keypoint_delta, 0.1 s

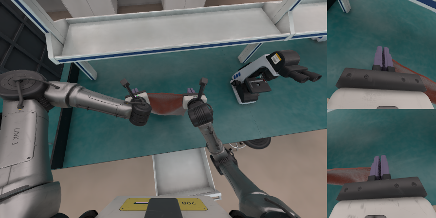R 133 478 274, -2 51 86, 100 -1 3, 3. L -137 478 273, -29 52 81, 94 0 34, 3. Base. Head 0 69. Camera 1691, 0 93 36, 100 0 0

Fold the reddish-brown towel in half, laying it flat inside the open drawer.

R499500500505500501496500500 L499500500504499502496499499 B507450526
